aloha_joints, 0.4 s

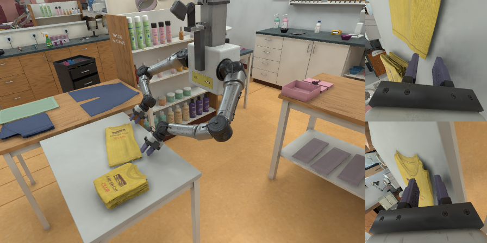R joints 54 55 -90 121 8 -77 7, 485 -271 38, 70 -19 -69, -67 18 -72, 34. L joints 60 34 -89 100 18 -56 -19, 586 100 37, 70 -19 -69, -67 18 -72, 31. Torso joints 319. Base. Camera 989 1085 831, -48 -71 -51, -81 58 -5
[1.052, 0.591, -1.559, 1.743, 0.323, -0.981, -0.330, 0.33, 0.939, 0.955, -1.572, 2.105, 0.148, -1.349, 0.124, 0.36, 0.319, 0.000, 0.000, 0.000]

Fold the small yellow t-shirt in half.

[1.148, 0.609, -1.556, 1.811, 0.558, -1.094, -0.420, 0.50, 1.029, 0.987, -1.543, 2.184, 0.385, -1.400, 0.056, 0.50, 0.319, 0.000, 0.000, 0.000]
